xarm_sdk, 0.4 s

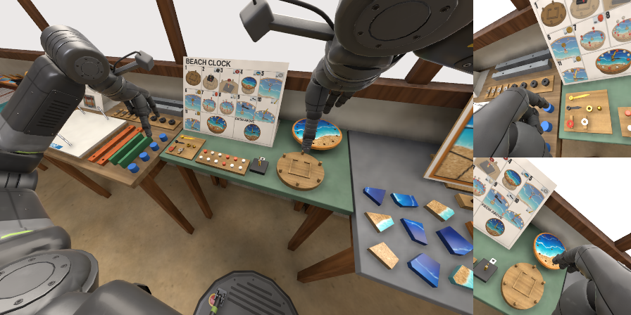R 437 6 1054, 0 0 -100, 100 0 0, 96, tips 15 -12 123, 21 106 124, 4 106 125, -13 107 122, -28 104 102. L 431 438 968, -8 -11 -99, -85 -52 12, 72, tips 15 12 123, 15 -105 124, 6 -43 74, -10 -40 66, -21 -39 60. Base. Camera 159 34 1252, 59 29 -75, 37 -93 -6
right.set_servo_cartesian([437.0, 6.0, 1053.9, -179.9, 0.1, 90.0])
right.set_gripper_position(850)
right.move_thumb(14.9, -12.1, 123.1)
right.move_index(21.1, 105.7, 124.2)
right.move_middle(3.9, 106.3, 125.3)
right.move_ring(-12.6, 106.7, 121.6)
right.move_little(-28.2, 104.4, 102.2)
left.set_servo_cartesian([431.3, 438.4, 968.4, 172.9, -2.7, -58.3])
left.set_gripper_position(634)
left.move_thumb(15.1, 12.3, 123.0)
left.move_index(15.1, -105.4, 123.7)
left.move_middle(6.1, -43.2, 74.1)
left.move_ring(-9.7, -40.3, 66.1)
left.move_little(-20.9, -38.6, 60.3)
base.move(0.0, 0.0, 0.0)

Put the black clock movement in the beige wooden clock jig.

right.set_servo_cartesian([437.1, 5.9, 1053.1, -179.8, 0.1, 89.9])
left.set_servo_cartesian([446.4, 449.7, 951.2, 175.0, -1.2, -48.4])
left.set_gripper_position(635)
left.move_thumb(15.0, 12.0, 123.1)
left.move_index(15.0, -105.7, 124.2)
left.move_middle(6.1, -43.2, 74.0)
left.move_ring(-9.5, -40.5, 66.6)
left.move_little(-20.6, -38.6, 60.1)
base.move(0.1, 0.0, 0.0)
